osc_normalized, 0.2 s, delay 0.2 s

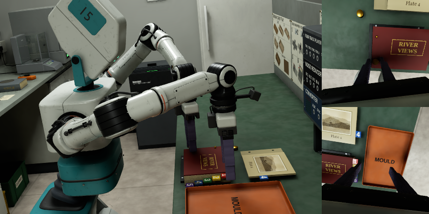R 503 -292 103, 1 0 -100, 2 -100 0, 96. L 399 -8 53, 0 0 -100, 21 -98 0, 31. Camera 443 -1336 608, -10 95 -29, 99 7 -11

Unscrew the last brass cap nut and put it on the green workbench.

[0.000, 0.000, 0.000, 0.000, 0.000, 0.000, -0.50, -0.004, -0.001, 0.002, -0.001, 0.001, -0.713, 0.51]
